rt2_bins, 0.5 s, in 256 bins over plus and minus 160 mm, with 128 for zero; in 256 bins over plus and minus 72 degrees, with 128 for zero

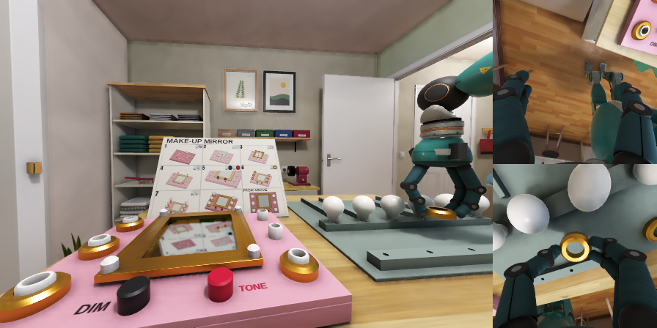R 373 -532 73, 1 -1 -100, -54 -84 0, 40, tips 0 -29 145, 12 29 147, -12 28 146. L 320 301 218, 0 0 -100, 0 -100 0, 126, tips 0 75 145, 12 -74 147, -12 -74 147. Base. Head -20 2. Camera 185 -31 175, 94 -34 -3, -34 -94 0

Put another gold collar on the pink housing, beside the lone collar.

0 148 218 148 128 128 118 204 128 128 128 128 128 128 128 128 128 128 128 128 128 128 128 0 128 128 128 128 128 128 128 128 128 128 128 128 128 128
